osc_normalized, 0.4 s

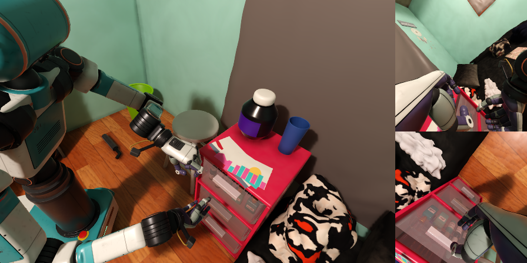R 611 -83 256, 71 71 0, 0 0 -100, 37, tips 14 21 122, 21 74 123, 4 74 123, -12 74 119, -28 76 107. L 551 -59 392, 36 -18 -91, -81 42 -40, 13, tips 18 -26 104, 17 -70 106, 6 -36 86, -9 -31 78, -18 -32 70. Camera 548 -412 904, 3 74 -67, 100 1 5

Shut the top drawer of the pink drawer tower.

done
